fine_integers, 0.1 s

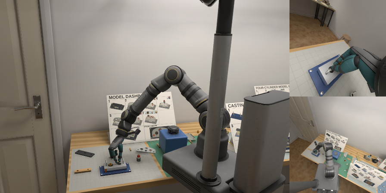R 353 311 869, -24 -2 -97, -7 100 0, 0, tips 13 32 105, 14 46 106, 5 37 56. Base. Camera -530 777 1472, 79 -55 -27, -57 -82 1
35324,31096,86893,1054,-28941,103,0,1282,3171,10474,1354,4599,10580,546,3674,5567,0,0,0

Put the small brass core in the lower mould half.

35435,31021,87022,6495,-26304,1413,0,1341,3790,10275,1408,4097,10433,542,3672,5552,1,-3,1
